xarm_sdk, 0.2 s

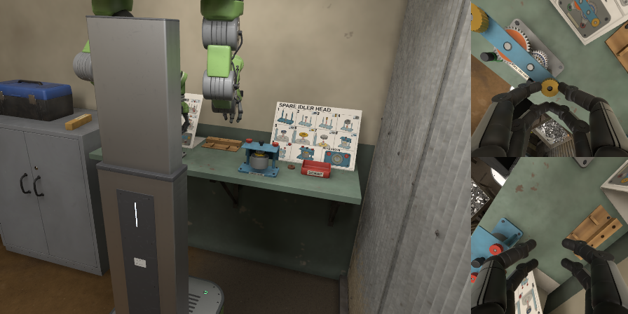R 494 -122 203, 0 0 -100, 72 69 0, 39, tips 18 -28 146, 18 28 146, -18 27 146, -18 -27 146. L 389 111 139, 0 0 -100, 68 -73 0, 22, tips 18 19 146, 18 -19 146, -18 -5 145, -18 5 145. Base. Camera -987 -561 626, 89 25 -37, 28 -96 4
right.set_servo_cartesian([494.3, -121.8, 203.2, -179.8, 0.0, 133.7])
right.set_gripper_position(266)
right.move_thumb(18.3, -27.8, 146.3)
right.move_index(18.4, 27.6, 146.1)
right.move_middle(-18.4, 27.0, 146.5)
right.move_ring(-18.4, -27.3, 146.4)
left.set_servo_cartesian([388.9, 111.2, 138.7, -180.0, -0.2, 43.0])
left.set_gripper_position(149)
left.move_thumb(18.5, 19.2, 145.9)
left.move_index(18.4, -19.0, 145.8)
left.move_middle(-18.4, -4.5, 145.3)
left.move_ring(-18.4, 5.0, 145.0)
base.move(0.0, 0.0, 0.0)

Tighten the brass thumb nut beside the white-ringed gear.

right.set_servo_cartesian([494.1, -121.6, 203.3, -179.9, 0.0, 133.7])
right.set_gripper_position(264)
right.move_thumb(18.2, -27.3, 146.3)
right.move_index(18.4, 27.2, 146.1)
right.move_middle(-18.4, 26.6, 145.9)
right.move_ring(-18.4, -26.6, 146.4)
left.set_servo_cartesian([387.5, 112.9, 139.2, -179.9, -0.1, 35.1])
left.set_gripper_position(48)
left.move_thumb(18.3, -4.4, 134.9)
left.move_index(18.4, 14.4, 128.5)
left.move_middle(-18.4, 25.7, 124.3)
left.move_ring(-18.4, -25.1, 125.2)
